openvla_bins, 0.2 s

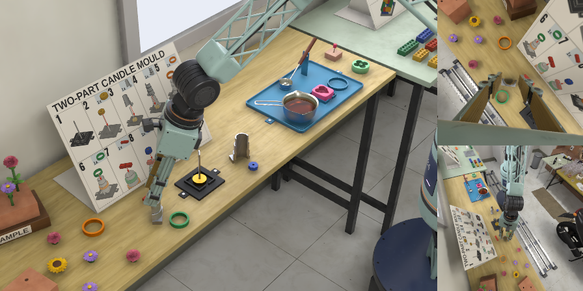R -166 111 1692, -34 74 58, -3 -63 78, 52. Camera 1253, 0 -78 -63

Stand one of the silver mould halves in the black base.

128 129 129 128 128 128 76
